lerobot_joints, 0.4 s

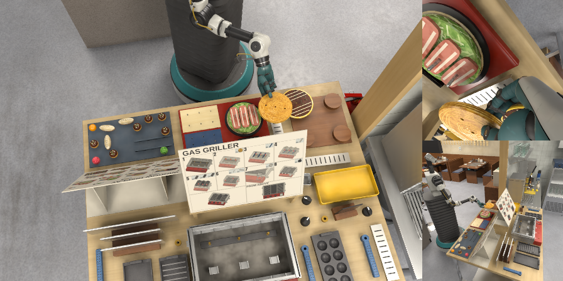R joints 10 10 86 -30 -58 -129, 531 -439 103, 74 -67 0, -1 -1 -100, 7, tips 15 35 124, 23 57 124, 6 56 124, -10 43 56, -22 42 51. Torso joints 413. Base. Camera 701 -1223 1538, -19 32 -93, 88 47 -2
{"j1.pos": 10.1, "j2.pos": 9.8, "j3.pos": 85.9, "j4.pos": -29.7, "j5.pos": -58.0, "j6.pos": -129.0, "grip.pos": 7, "thumb_x.pos": 15.1, "thumb_y.pos": 35.3, "thumb_z.pos": 123.7, "index_x.pos": 22.5, "index_y.pos": 57.3, "index_z.pos": 123.9, "middle_x.pos": 6.5, "middle_y.pos": 56.5, "middle_z.pos": 123.8, "ring_x.pos": -10.2, "ring_y.pos": 42.7, "ring_z.pos": 56.1, "little_x.pos": -21.9, "little_y.pos": 41.7, "little_z.pos": 50.8, "t1.pos": 413.4, "forward.pos": 0.0, "left.pos": 0.0, "turn_left.pos": 0.0}

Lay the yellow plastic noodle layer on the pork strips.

{"j1.pos": -3.2, "j2.pos": 26.5, "j3.pos": 101.2, "j4.pos": -5.9, "j5.pos": -60.8, "j6.pos": -138.9, "grip.pos": 0, "thumb_x.pos": 15.1, "thumb_y.pos": 58.3, "thumb_z.pos": 113.8, "index_x.pos": 22.5, "index_y.pos": 49.3, "index_z.pos": 121.9, "middle_x.pos": 5.5, "middle_y.pos": 49.5, "middle_z.pos": 121.8, "ring_x.pos": -10.4, "ring_y.pos": 42.9, "ring_z.pos": 56.0, "little_x.pos": -21.2, "little_y.pos": 41.0, "little_z.pos": 51.0, "t1.pos": 413.5, "forward.pos": -0.2, "left.pos": 0.1, "turn_left.pos": 0.0}
